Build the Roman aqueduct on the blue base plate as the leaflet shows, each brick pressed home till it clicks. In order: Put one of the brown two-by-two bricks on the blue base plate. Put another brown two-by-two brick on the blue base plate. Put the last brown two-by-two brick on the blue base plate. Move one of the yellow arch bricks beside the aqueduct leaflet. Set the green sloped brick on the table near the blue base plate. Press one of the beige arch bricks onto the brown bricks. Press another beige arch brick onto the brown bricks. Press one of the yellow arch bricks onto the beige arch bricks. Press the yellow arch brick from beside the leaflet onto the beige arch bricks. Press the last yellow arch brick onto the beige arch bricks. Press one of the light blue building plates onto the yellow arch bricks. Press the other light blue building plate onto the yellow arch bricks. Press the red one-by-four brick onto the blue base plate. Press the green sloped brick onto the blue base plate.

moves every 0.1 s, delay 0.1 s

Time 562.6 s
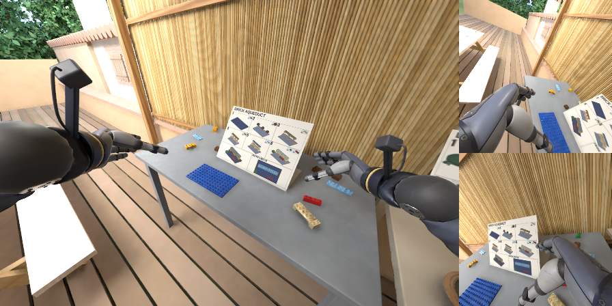C531 R561564344436554554558489580096t515488623i521606624m504606625r487607622l472604602e629584250 L447541334549553569583496445096t515512623i521394624m504394625r487393622l472396602e375553277 E493532

hold
R500498500 L500498500
R500494500e500494500 L500494500e500494500
R500489500e500489499 L500489500e500488500
R500484499e500484499 L500484499e500484499
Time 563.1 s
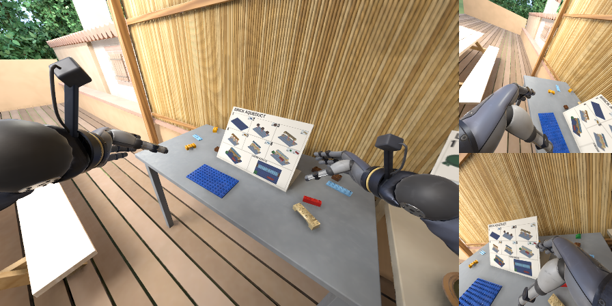C531 R561564344436554554558489580096t515488623i521606624m504606625r487607622l472604602e629584250 L447540334549553569583495445096t515512623i521394624m504394625r487393622l472396602e376554277 E493532

R500479499e500480501 L500480499e500481500
R500475500e501476503 L500475500e501477501
R500477500e501477502 L500477500e501479501
R500481500e500480500 L500480500e500481500
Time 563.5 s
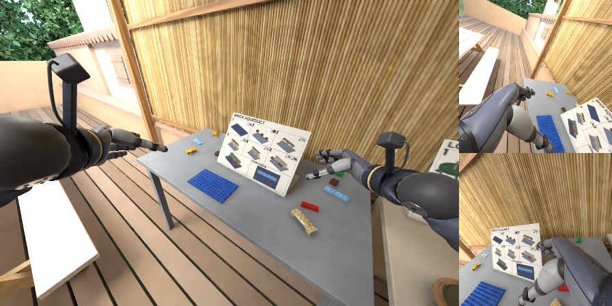C531 R561563343436554554558489580096t515488623i521606624m504606625r487607622l472604602e629583251 L447539334549553569583495445096t515512623i521394624m504394625r487393622l472396602e376552277 E493532

R500481500e500481500 L500481500e500481500
R500482500e500482500 L500482500e500482500
R500483500e500483500 L500483500e500483500
R500483500e500483500 L500482500e500483500
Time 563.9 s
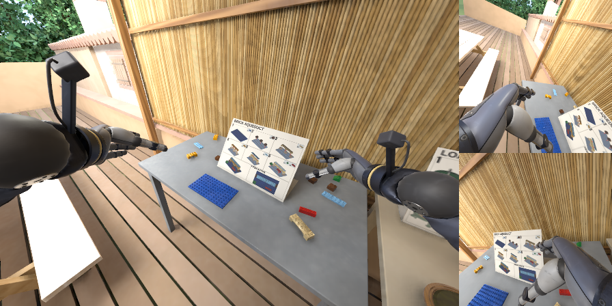C531 R561562343436554554558489580096t515488623i521606624m504606625r487607622l472604602e629582251 L447539334549553569583495445096t515512623i521394624m504394625r487393622l472396602e376552277 E493532

R500482500e500483500 L500482500e500483500
R500482500e499483500 L500483500e500483500
R500481500e499481500 L500481500e500481500
R500480500e500480500 L500480500e500480500
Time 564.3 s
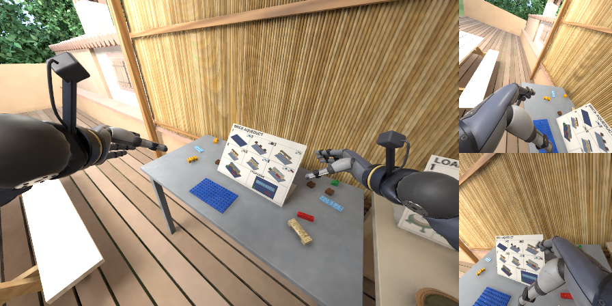C531 R561563344436554554558489580096t515488623i521606624m504606625r487607622l472604602e629584251 L447539334549553569583495445096t515512623i521394624m504394625r487393622l472396602e376553277 E493532

R500480500e500480500 L500480500e500480500
R500481500e500480500 L500480500e500480499
R500482500e500481500 L500481500e500481499
R500483500e500483500 L500483499e500483500
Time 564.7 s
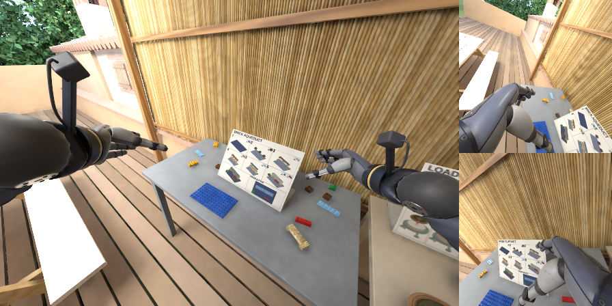C531 R561563344436554554558489580096t515488623i521606624m504606625r487607622l472604602e629583251 L447539334549553569583496445096t515512623i521394624m504394625r487393622l472396602e376553277 E493532

R500482500e500483500 L500483499e500483500
R500481500e500482500 L500482500e500482500
R500482500e499482499 L500482500e500482500
R500485499e498485497 L500485500e499483498
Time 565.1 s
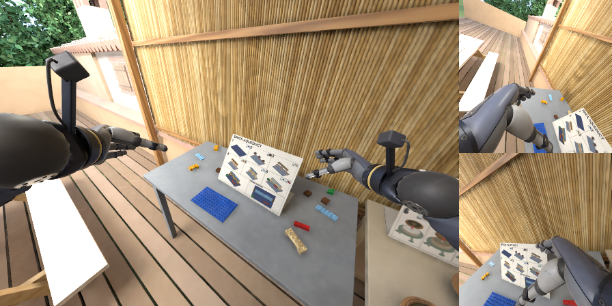C531 R562562344436554554558489580096t515488623i521606624m504606625r487607622l472604602e629583251 L447539334549553569583495445096t515512623i521394624m504394625r487393622l472396602e376553277 E493532

R500490499e498490497 L500490500e498487498
hold
hold
hold
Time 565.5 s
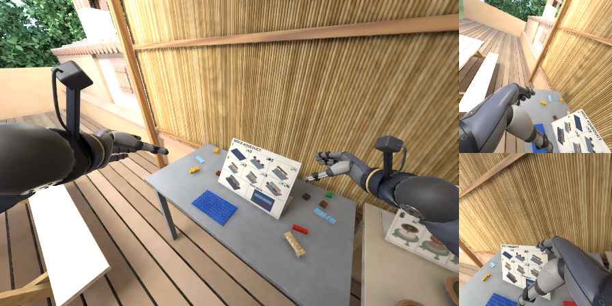C531 R562565343436554554558489580096t515488623i521606624m504606625r487607622l472604602e628584250 L447541334549553569583496445096t515512623i521394624m504394625r487393622l472396602e375553277 E493532

hold
hold
hold
B506500500
B516500500
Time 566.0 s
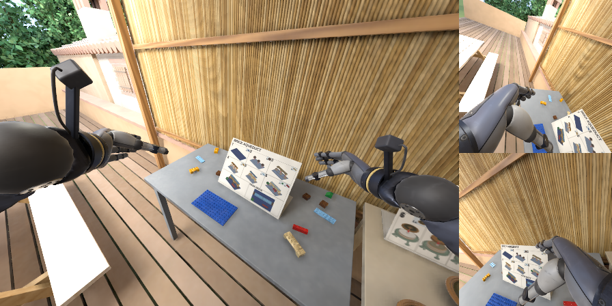C531 R562564343436554554558489580096t515488623i521606624m504606625r487607622l472604602e629584250 L447541334549553569583496445096t515512623i521394624m504394625r487393622l472396602e375553277 E493532

R499501503 B528500500
B539500500
B548500501
B555500501
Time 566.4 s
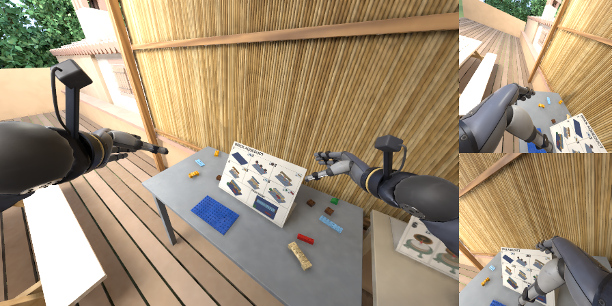C531 R561564344436554555559489580096t515488623i521606624m504606625r487607622l472604602e628584251 L447540334549553570583496445096t515512623i521394624m504394625r487393622l472396602e375553278 E493532

B560500501
B563500501
B563500501
B560500500
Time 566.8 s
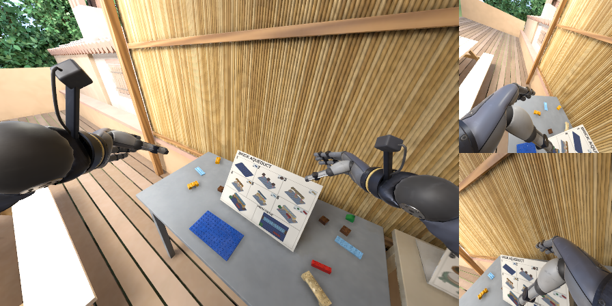C531 R561564344436554554558489580096t515488623i521606624m504606625r487607622l472604602e629584251 L447541334549553569583496445096t515512623i521394624m504394625r487393622l472396602e375553277 E493532

B555500500
B547500500
L500498497 B538500501
B528500501
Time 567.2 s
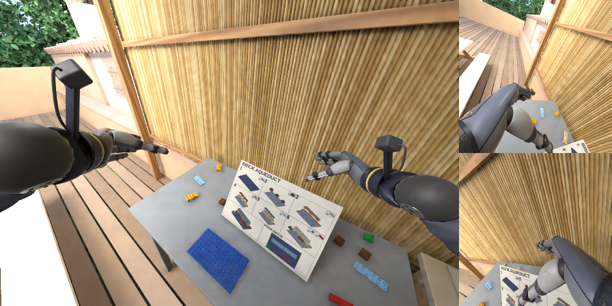C531 R561565343436554554558489580096t515488623i521606624m504606625r487607622l472604602e629584247 L447541334549553569583495445096t515512623i521394624m504394625r487393622l472396602e376553274 E493532

B516500500
B506500497
B502500485
B502500467
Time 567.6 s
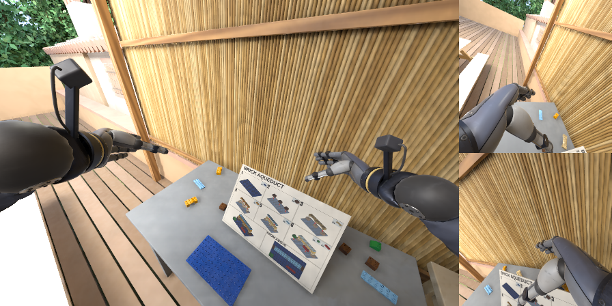C531 R561564343436554554558489580096t515488623i521606624m504606625r487607622l472604602e629584250 L447541334549553569583495445096t515512623i521394624m504394625r487393622l472396602e375553276 E493532

R502500500 L502500501 B504500451
B506500443
R502501501 B506500444
B505500453
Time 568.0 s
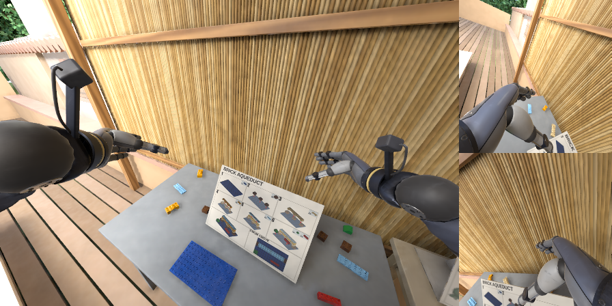C531 R562564343436554554558489580096t515488623i521606624m504606625r487607622l472604602e628584252 L447541334549553569583495445096t515512623i521394624m504394625r487393622l472396602e374553273 E493532

R499499498 B503500468
R498499499 B501500486
R497499501 L498500499
hold
